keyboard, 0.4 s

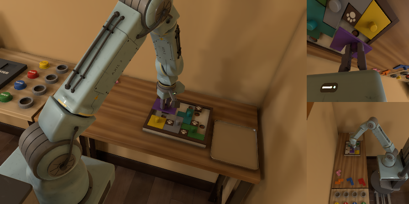R 89 646 741, -1 100 1, -84 0 -54, 14. Base. Camera 726, 5 65 76, 100 -7 0

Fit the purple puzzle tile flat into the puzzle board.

> f16 x10
